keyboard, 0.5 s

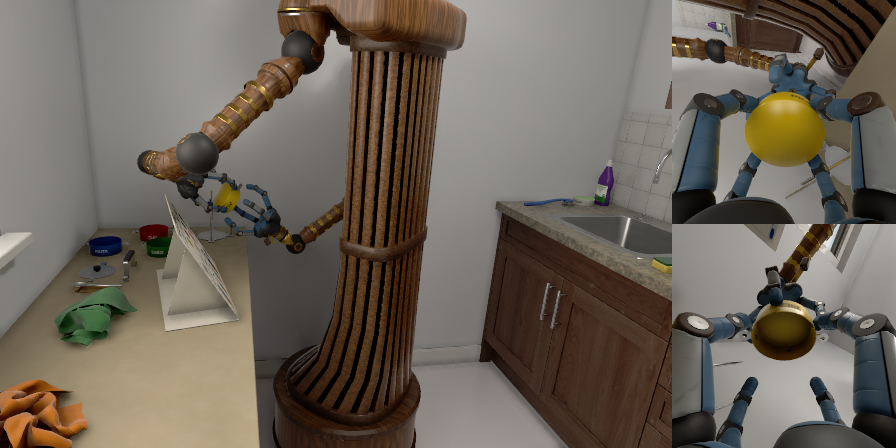R -341 469 1706, -74 -62 -25, 42 -73 54, 131, tips 0 -75 179, 76 0 179, 0 75 179, -75 0 179. L -393 431 1671, 74 48 47, 13 59 -80, 102, tips 0 61 179, 61 1 178, 0 -60 178, -61 0 178. Base. Camera 1447, 1 30 95, 100 -5 0

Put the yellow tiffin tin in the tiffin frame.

R> a28 r21 s22 i1 x4 thumb 0 1 0 index 1 0 0 middle 0 1 0 ring -1 0 0 L> x15 ring 0 1 0
